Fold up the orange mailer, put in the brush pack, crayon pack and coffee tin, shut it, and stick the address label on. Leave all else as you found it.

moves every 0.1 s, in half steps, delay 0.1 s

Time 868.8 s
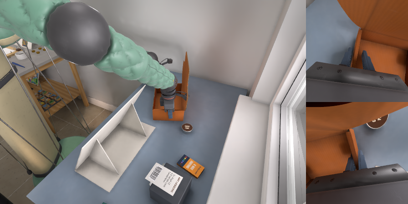C540 R517668422509600500493500400009e459529342 L520656481557582496493500400030e388604563

R500498514 L464440552501502508503e498476551
R501498528 L470462576502502514505e498470557
R500498538500502500500 L476474589502502518500
R499498546 L476474591502502518500
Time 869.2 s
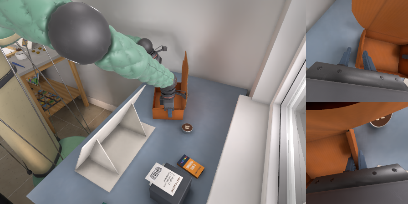C540 R517668427509600499492500400009e460530346 L513644496550587496491501400035e385598576

R499498548 L474472591502502518500
R499498546e510518549 L474472589500502516505
R499498540500500500500e509516547 L474472589500502516500
R499498530500500500519e506516540 L477474581502502516500
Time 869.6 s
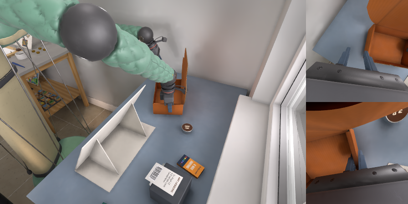C540 R517668437509600499492500400009e462531354 L508639514540592496490500401040e381590591

R500498516 L485482550
R498498504 L494492515500500504500
R498498496 L498498498
hold
